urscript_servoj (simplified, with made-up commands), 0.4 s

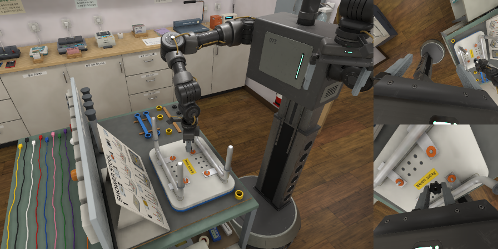R joints 88 14 -115 96 -65 -4 27, 493 -122 126, 0 0 -100, -58 -82 0, 29. L joints 160 45 -108 136 -79 58 -141, 302 281 557, 0 0 -100, 64 -76 0, 110. Torso joints 851. Base. Camera 937 553 876, -43 -67 -61, -84 54 -1
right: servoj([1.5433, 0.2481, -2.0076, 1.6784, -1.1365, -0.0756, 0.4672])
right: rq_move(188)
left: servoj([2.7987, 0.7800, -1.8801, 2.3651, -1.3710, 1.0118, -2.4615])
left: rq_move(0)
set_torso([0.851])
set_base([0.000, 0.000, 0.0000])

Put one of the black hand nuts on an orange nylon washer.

right: servoj([1.5008, 0.0083, -2.0254, 1.5402, -1.1109, -0.0567, 0.3558])
right: rq_move(255)
left: servoj([2.7945, 0.7819, -1.8786, 2.3714, -1.3642, 1.0072, -2.4523])
set_torso([0.853])
set_base([0.000, 0.000, -0.0002])
